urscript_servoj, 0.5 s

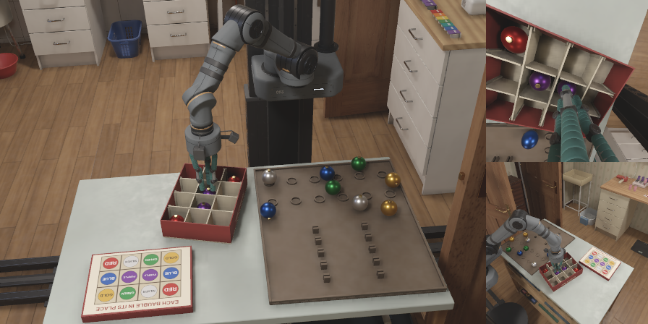R joints -8 58 42 97 -13 47 -20, 473 -280 74, 0 0 -100, -66 -75 0, 22. Torso joints 775. Base. Camera 1796 -216 1164, -79 3 -61, 7 100 -4
servoj([-0.1461, 1.0093, 0.7305, 1.6987, -0.2211, 0.8257, -0.3574])
rq_move(211)
set_torso([0.775])
set_base([0.000, 0.000, 0.0000])

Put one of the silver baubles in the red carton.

servoj([-0.3354, 1.0666, 0.6004, 1.7730, -0.2415, 0.8987, -0.1243])
set_torso([0.773])
